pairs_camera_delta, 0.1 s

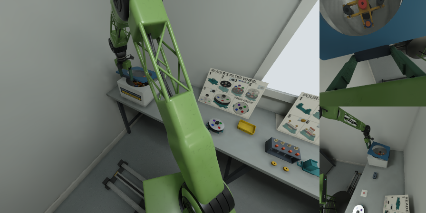R -253 -226 952, 3 66 75, 85 37 -36, 90. Base. Head -12 46. Camera 794, 0 -69 -72

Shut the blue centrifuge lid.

position x=-4 y=+28 z=+18 rotation rx=-1.0 ry=-0.4 rz=+0.3 grip=-6 | base forward=+0 left=+0 turn_left=+0.0 | head pan=+0.1 tilt=-0.1
